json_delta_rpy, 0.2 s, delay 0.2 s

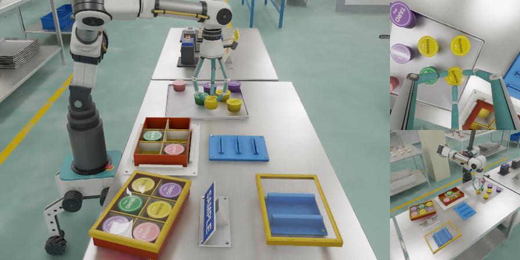R 524 -423 64, 0 -1 -100, -28 -96 1, 41, tips 0 -26 199, 25 14 199, -23 13 199. Base. Camera 317 -1563 598, 11 86 -50, 99 -13 -1

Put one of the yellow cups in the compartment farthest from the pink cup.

{"arm": {"position": {"x": -31.6, "y": -21.3, "z": 10.5}, "rotation": {"roll": 0.0, "pitch": 0.0, "yaw": 7.3}, "grip": 0.15}}
